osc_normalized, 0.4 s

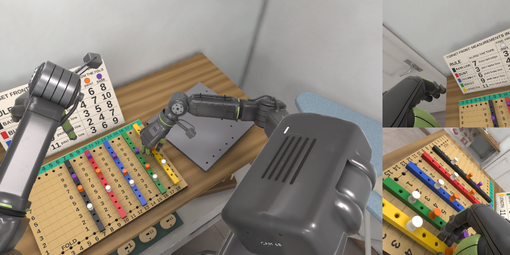R 466 -245 57, 5 -4 -100, 39 92 -2, 13, tips 15 32 124, 24 60 125, 7 60 126, -10 42 56, -22 42 51. L 555 2 430, 0 0 -100, -100 0 0, 96, tips 15 12 123, 21 -106 124, 4 -106 125, -13 -107 122, -28 -104 102. Base. Camera 107 201 988, 26 -53 -81, -85 -52 7

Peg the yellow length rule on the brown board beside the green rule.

[0.005, -0.008, -0.023, 0.018, -0.025, 0.001, 1.00, 0.000, 0.000, 0.000, 0.000, 0.000, 0.000, 0.000, 0.000, 0.000, 0.000, 0.000, 0.000, 0.000, 0.000, 0.000, 0.000, 0.000, 0.000, 0.000, 0.000, 0.000, -1.00, 0.000, 0.000, 0.000, 0.000, 0.000, 0.000, 0.000, 0.000, 0.000, 0.000, 0.000, 0.000, 0.000, 0.000, 0.000, 0.000, 0.000, 0.000]
